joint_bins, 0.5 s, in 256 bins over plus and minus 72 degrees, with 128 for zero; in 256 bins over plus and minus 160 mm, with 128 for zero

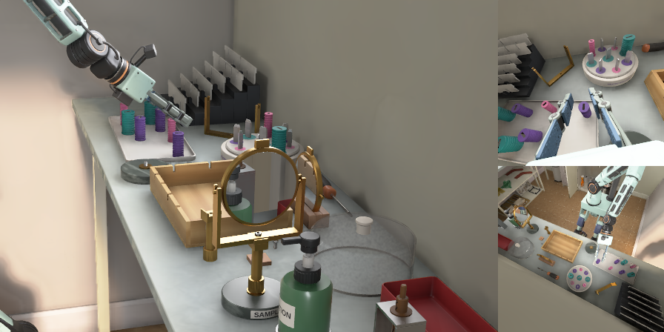R joints -80 39 -50 126 -8 -20 -137, 542 291 105, 75 20 -63, 27 -96 0, 39. Torso joints 301. Base. Camera 190 -1550 678, 26 90 -35, 96 -26 3

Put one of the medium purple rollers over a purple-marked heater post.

127 129 128 129 130 127 127 72 128 128 128 128
